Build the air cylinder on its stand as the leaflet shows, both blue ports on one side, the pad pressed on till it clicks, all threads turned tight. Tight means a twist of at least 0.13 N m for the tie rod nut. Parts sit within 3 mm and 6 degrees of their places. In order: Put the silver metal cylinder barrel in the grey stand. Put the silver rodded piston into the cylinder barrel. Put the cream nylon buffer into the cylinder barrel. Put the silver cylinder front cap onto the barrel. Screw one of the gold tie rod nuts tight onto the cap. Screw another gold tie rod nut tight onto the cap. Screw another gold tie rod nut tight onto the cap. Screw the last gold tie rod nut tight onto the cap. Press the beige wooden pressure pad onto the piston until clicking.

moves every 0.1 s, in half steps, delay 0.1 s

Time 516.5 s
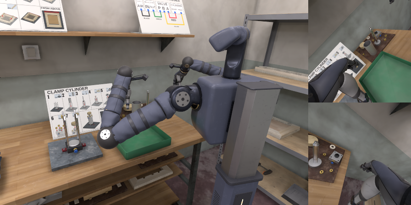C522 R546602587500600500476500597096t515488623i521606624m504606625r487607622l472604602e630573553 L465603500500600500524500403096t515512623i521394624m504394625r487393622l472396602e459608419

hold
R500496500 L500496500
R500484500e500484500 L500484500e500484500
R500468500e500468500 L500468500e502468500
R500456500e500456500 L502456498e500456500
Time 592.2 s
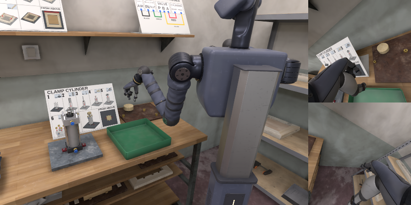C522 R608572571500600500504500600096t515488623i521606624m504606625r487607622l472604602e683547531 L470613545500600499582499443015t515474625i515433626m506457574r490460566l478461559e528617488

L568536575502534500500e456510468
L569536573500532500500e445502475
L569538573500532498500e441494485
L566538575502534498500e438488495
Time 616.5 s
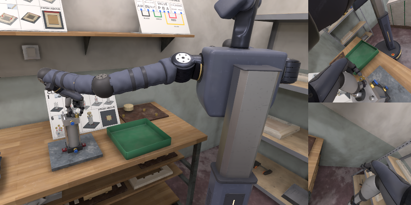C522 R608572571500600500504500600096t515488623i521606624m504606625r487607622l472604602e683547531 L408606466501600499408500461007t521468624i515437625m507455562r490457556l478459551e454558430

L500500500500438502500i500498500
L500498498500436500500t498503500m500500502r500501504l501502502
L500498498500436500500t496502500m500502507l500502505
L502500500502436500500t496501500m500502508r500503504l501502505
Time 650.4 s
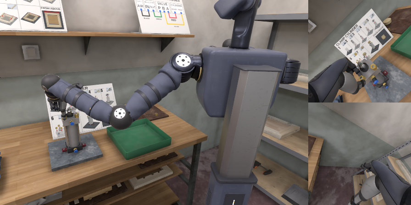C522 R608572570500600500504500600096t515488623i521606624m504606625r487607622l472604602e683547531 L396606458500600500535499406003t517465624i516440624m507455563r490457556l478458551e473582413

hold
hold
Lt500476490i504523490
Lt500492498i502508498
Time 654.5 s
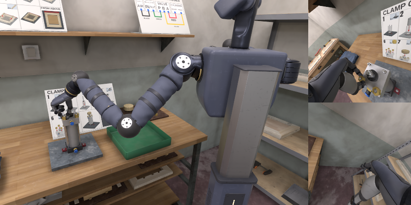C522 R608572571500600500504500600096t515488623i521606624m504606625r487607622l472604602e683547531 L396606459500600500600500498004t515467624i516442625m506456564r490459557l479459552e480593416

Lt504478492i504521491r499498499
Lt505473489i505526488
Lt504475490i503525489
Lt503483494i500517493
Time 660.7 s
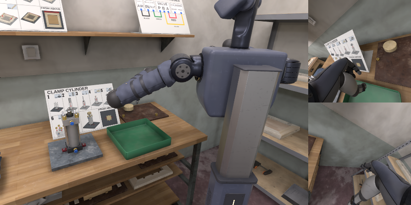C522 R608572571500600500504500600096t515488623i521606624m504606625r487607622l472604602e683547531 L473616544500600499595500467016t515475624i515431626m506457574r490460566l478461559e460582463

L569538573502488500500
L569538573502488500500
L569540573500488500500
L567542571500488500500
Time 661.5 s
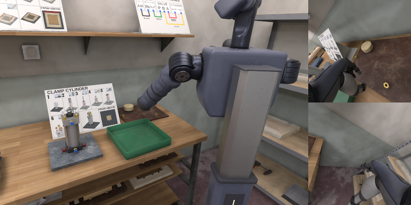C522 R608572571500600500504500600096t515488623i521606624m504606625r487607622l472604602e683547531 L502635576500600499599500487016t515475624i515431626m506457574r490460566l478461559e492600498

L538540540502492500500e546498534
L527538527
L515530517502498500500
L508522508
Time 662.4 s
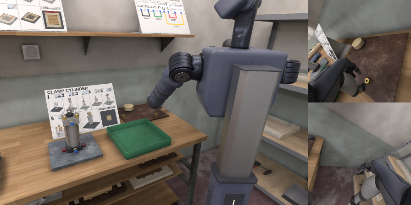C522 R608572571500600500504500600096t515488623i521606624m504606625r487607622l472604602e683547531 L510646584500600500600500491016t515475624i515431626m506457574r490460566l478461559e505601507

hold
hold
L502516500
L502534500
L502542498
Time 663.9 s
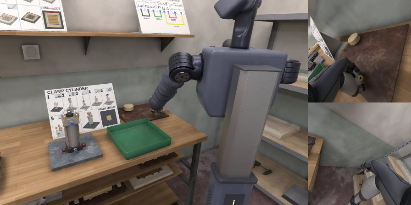C522 R608572571500600500504500600096t515488623i521606624m504606625r487607622l472604602e683547531 L510657584500600500600500491015t515474624i515432626m506457574r490460566l478461559e508603506

Lt500496500i501506500
Lt500496500i501506500
Lt500496500i501506500
Lt500498499i500503499
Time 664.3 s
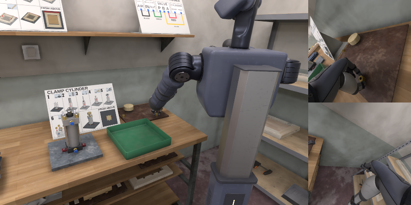C522 R608572571500600500504500600096t515488623i521606624m504606625r487607622l472604602e683547531 L510657584500600500600500491006t515469625i516439626m506456574r490460566l478461559e508603506

Lt500493498i501507497m500500498r500500499l501500499
Lt501488496i502512495m500500497r500500497l501500497
Lt501486496i502512496m500500497
Li502512496m500500497r500500497l501500497
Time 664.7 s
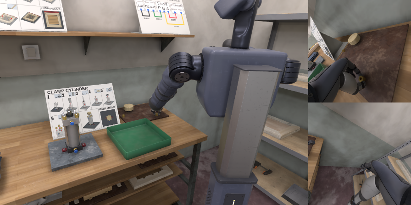C522 R608572571500600500504500600096t515488623i521606624m504606625r487607622l472604602e683547531 L510657584500600500600500491005t515469624i516441625m506456573r490460565l479460558e508603506

Lm500500497r500500497l501500498
Lm500500497l500500498
Lm500500497r500500497l500500498
hold
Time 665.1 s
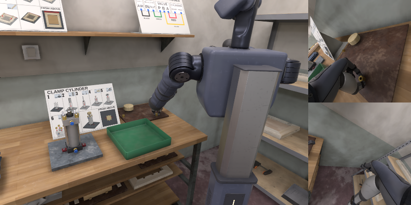C522 R608572571500600500504500600096t515488623i521606624m504606625r487607622l472604602e683547531 L510657584500600500600500491005t515468624i516441625m506456568r490460561l479460555e508603506

Lm500500497r500499497l500499498
hold
L500496500m500500497l500499498
L500480498500498500500t502487496r499499498
L496460496500494500500
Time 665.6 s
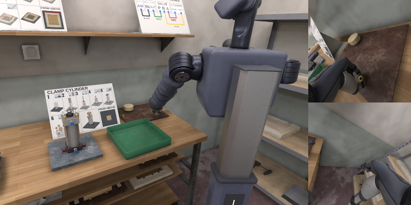C522 R608572571500600500504500600096t515488623i521606624m504606625r487607622l472604602e683547531 L510656584500600500600500492005t515468624i516441625m507456564r490459557l478459552e508603506

L485438487500490500500m500499499r500499499l500499499
L475424479500486500500e468488498
L473438475500486500500e466488496
L477458477500488500500e454476502
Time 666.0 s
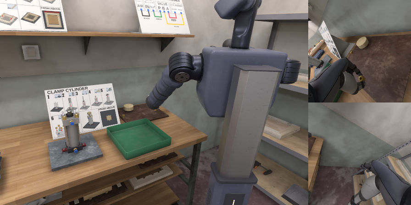C522 R608572571500600500504500600096t515488623i521606624m504606625r487607622l472604602e683547531 L506642581500600500600500500005t516468624i516441625m507455563r490458556l478458551e503601506

L481468483500490500500e425440516
L477470481498490500500e411412522
L467470472498488498500e421416512
L454460458498484498500e420414498
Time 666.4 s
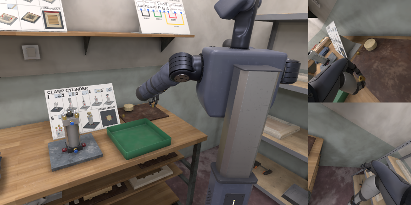C522 R608572571500600500504500600096t515488623i521606624m504606625r487607622l472604602e683547531 L501635576499600500600501508005t516468624i516441625m507455563r490458556l478458551e489590508

L439448441498478500500e413406484
L427446432498474500500e417412468
L425452430498474498500e428424456
L425456430500474498500e436436447
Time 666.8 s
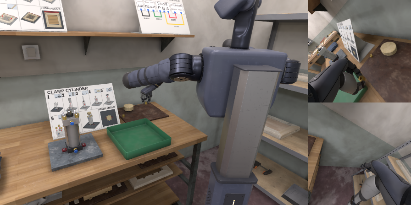C522 R608572571500600500504500600096t515488623i521606624m504606625r487607622l472604602e683547531 L488624563499600500597501524005t516468624i516441625m507455563r490458556l478458551e471571505

L425460430500474500500e443444439
L423462430498476500500e449446435
L423464428498476498500
L423468428500474500500
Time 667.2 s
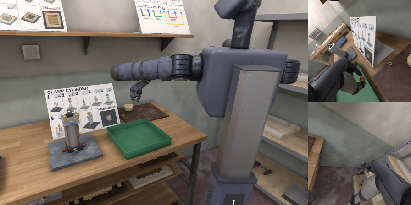C522 R608572571500600500504500600096t515488623i521606624m504606625r487607622l472604602e683547531 L471616548500600500591500542005t516468624i516441625m507455563r490458556l478458551e458558491

L423470428498474500500
L423472428498476500500
L421472428500476500500
L421474426500474500500
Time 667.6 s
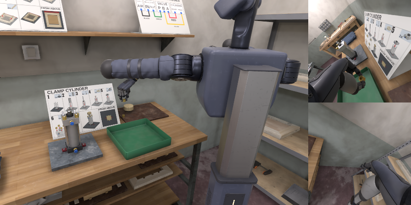C522 R608572571500600500504500600096t515488623i521606624m504606625r487607622l472604602e683547531 L454609532500600500581500559005t516468624i516441625m507455563r490458556l478458551e451550474

L423474426498474500500
L423474426498476502500
L421474428500476502500
L421476428500476500500
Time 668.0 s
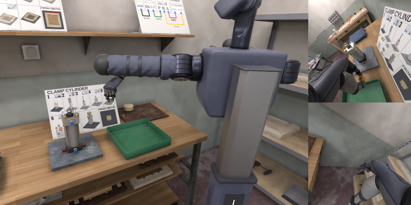C522 R608572571500600500504500600096t515488623i521606624m504606625r487607622l472604602e683547531 L437604515500600500568500573005t516468624i516441625m507455563r490458556l478458551e448542458

L423478426500476500500
L421478426500476502500
L421480426498474500500
L421482426498474500500
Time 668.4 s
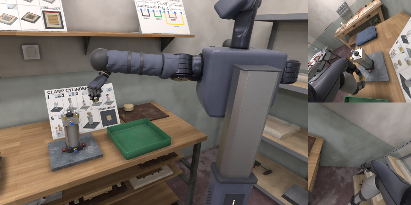C522 R608572571500600500504500600096t515488623i521606624m504606625r487607622l472604602e683547531 L420599499500600500553500585005t516468624i516441625m507455563r490458556l478458551e449535445

L421482426500476502500
L423484428500476502500
L425488428500476500500
L431496435500480500500
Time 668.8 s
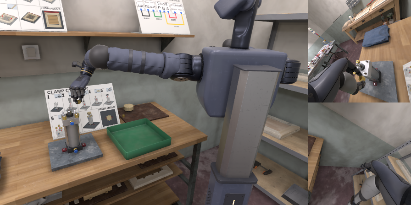C522 R608572571500600500504500600096t515488623i521606624m504606625r487607622l472604602e683547531 L402595483500600499536500593005t516468624i516441625m507455563r490458556l478458551e451531439

L441502445500484502500
L456510458500488502500
L467518468498492502500
L483520483
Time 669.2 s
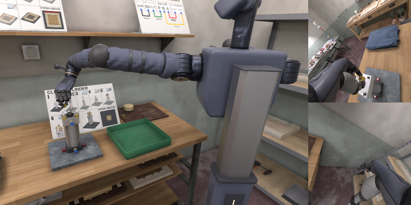C522 R608572571500600500504500600096t515488623i521606624m504606625r487607622l472604602e683547531 L391597471500600500525500597005t516468624i516441625m507455563r490458556l478458551e451531439

L494516494500498500500
hold
hold
hold
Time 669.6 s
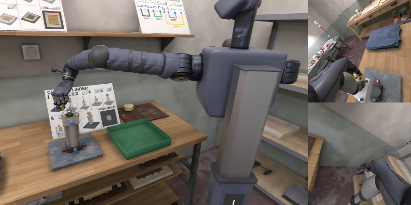C522 R608572571500600500504500600096t515488623i521606624m504606625r487607622l472604602e683547531 L389600470500600499524500597005t516468624i516441625m507455563r490458556l478458551e450532440

L500500500
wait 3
L502508502
L502516502t503487496r499499500
L500518500
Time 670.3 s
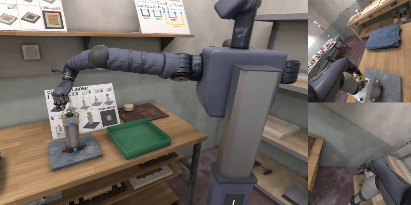C522 R608572571500600500504500600096t515488623i521606624m504606625r487607622l472604602e683547531 L389600470500600499524500597005t516468624i516441625m507455563r490458556l478458551e450532440

L500518500
L500516500
L500512500
L500506500
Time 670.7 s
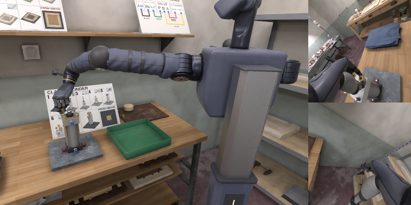C522 R608572571500600500504500600096t515488623i521606624m504606625r487607622l472604602e683547531 L389604470500600499524501597005t517468624i516441625m507455563r490457556l478458551e450533441

L500502500
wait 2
Lt501494498i501506498
L500498502t501500500i500501500
L502498510t500501500i500499500
L501496518t500503500i500498500
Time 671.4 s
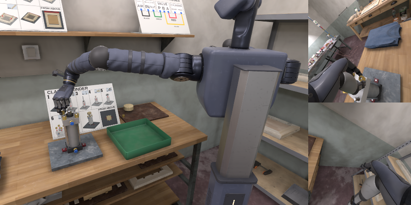C522 R608572571500600500504500600096t515488623i521606624m504606625r487607622l472604602e683547531 L389605470500600499524501597006t517468624i516440626m507455563r490457556l478458551e450533442

L493498526t500504500i500498499
L484500531t499505500i500498499m500500502r500501502l500501501
L494500536t499503500m500501506r500502504l501503503
L514502537i500503498m500500506r500501503l500501504
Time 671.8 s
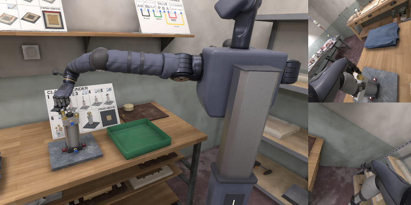C522 R608571570500600500504500600096t515488623i521606624m504606625r487607622l472604602e683547531 L387604474500600499524501597015t517472624i515430626m507455564r490458557l478458551e449535445

L531500522m500500506r500501506l500501503
L542500498t499500500i499505498m500501505l500499504
L533496474i498501500m500501504r500501505l501501504e506488464
L514498461i498498501r500500502l501501504
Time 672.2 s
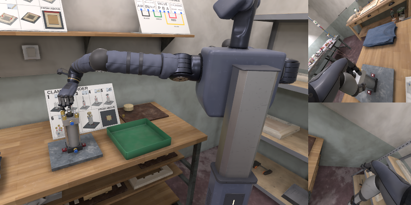C522 R607572571500600500504500600096t515488623i521606624m504606625r487607622l472604602e683547531 L392605479500600499524501597012t516474624i516436624m507456571r490459563l478460556e449535445

L486502463i499497501r500500502
R494500500 L465504478
L462502506m499500501
L473500529
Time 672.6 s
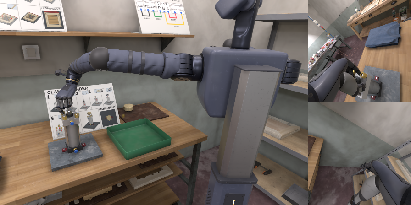C522 R608571570500600500504500600096t515488623i521606624m504606625r487607622l472604602e683547531 L390605472500600500524500597014t515473624i515432625m507456574r490460566l479461559e450534442

R504500502 L496500538i500501500
L518500535
L533498516i500503500
L542498496
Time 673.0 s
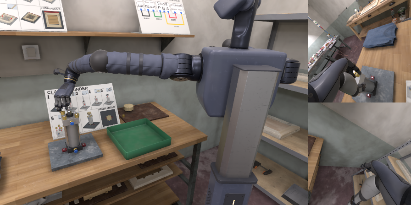C522 R608572571500600500504500600096t515488623i521606624m504606625r487607622l472604602e683547531 L388605478500600499524500597015t515473624i516431625m506457574r490460566l479461560e449537447

L531498473
L512498461
L486500465i499496501
L467502478i499494501
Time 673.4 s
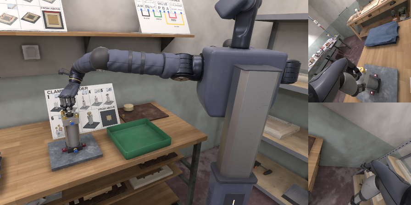C522 R609572571500600500504500600096t515488623i521606624m504606625r487607622l472604602e683547531 L394604475500600500524500597012t515473624i516437625m506457574r490460566l479461560e450534442

L462504502i499494501
L469504525
L492502536
L516498535
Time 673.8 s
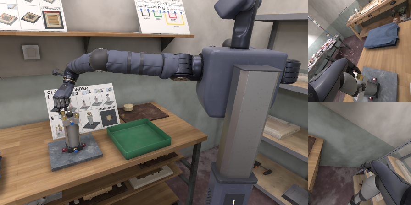C522 R608571570500600500504500600096t515488623i521606624m504606625r487607622l472604602e683547531 L387605474501600500524500597016t515473624i514429626m506456574r490460566l479461560e449536445

L535496518i500503499
R504500498 L542498496i499504499
L533498472i498501500
L512498459
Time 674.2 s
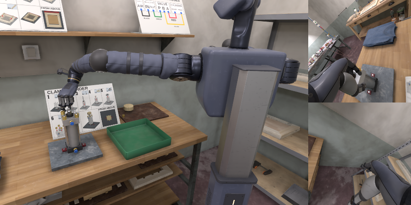C522 R608572571500600500504500600096t515488623i521606624m504606625r487607622l472604602e683547531 L392605479500600500525500597013t515473624i516435625m506457574r490460566l479461560e449535445

L486500463i499497500
L467502478i499496500
L460502504
L469502527
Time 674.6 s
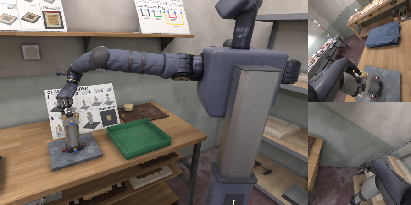C522 R608572570500600500504500600096t515488623i521606624m504606625r487607622l472604602e683547531 L391604472500600500524500597015t515473624i515432625m506456574r490460566l479461560e450533442

L494502536i500502500
L518500535
L535498516i500503500
L542498496i499504500
